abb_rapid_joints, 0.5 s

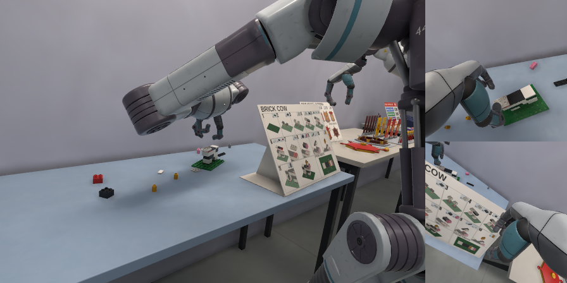R joints 82 55 -55 122 -106 86 -157, 594 -178 339, -17 -13 -98, 78 59 -22, 45, tips 21 26 153, 30 90 155, 5 91 154. L joints 35 55 -29 122 22 -109 101, 563 407 126, -1 -3 -100, -40 -92 3, 25, tips 24 -27 133, 25 -90 135, 9 -54 84. Torso joints 512. Base. Camera -554 477 394, 97 -8 -24, -6 -99 9
T_ROB_R: MoveAbsJ [81.7,54.8,-54.8,122.0,-106.5,86.1,-157.1], vmax, fine, tool0;
T_ROB_R: g_MoveTo 44.5;
T_ROB_R: Set_thumb [21.0,25.6,153.3];
T_ROB_R: Set_index [30.1,90.3,154.5];
T_ROB_R: Set_middle [5.5,90.6,154.3];
T_ROB_L: MoveAbsJ [35.2,55.1,-29.5,122.0,21.7,-109.1,100.5], vmax, fine, tool0;
T_ROB_L: g_MoveTo 25.0;
T_ROB_L: Set_thumb [23.9,-26.7,133.1];
T_ROB_L: Set_index [24.8,-89.7,135.0];
T_ROB_L: Set_middle [8.9,-54.4,84.4];
Set_torso [511.5];
Set_base [0.0,0.0,0.0];

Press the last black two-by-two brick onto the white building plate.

T_ROB_R: MoveAbsJ [81.6,54.8,-54.8,122.0,-106.5,86.1,-157.1], vmax, fine, tool0;
T_ROB_R: g_MoveTo 44.6;
T_ROB_R: Set_thumb [21.3,26.0,153.3];
T_ROB_R: Set_index [30.0,90.1,155.0];
T_ROB_R: Set_middle [5.5,90.5,154.2];
T_ROB_L: MoveAbsJ [36.8,55.4,-28.1,123.4,23.6,-112.0,99.4], vmax, fine, tool0;
T_ROB_L: g_MoveTo 25.4;
T_ROB_L: Set_thumb [24.0,-26.4,132.9];
T_ROB_L: Set_index [24.5,-89.9,134.8];
T_ROB_L: Set_middle [8.9,-54.5,92.3];
Set_base [0.0,-0.1,0.0];
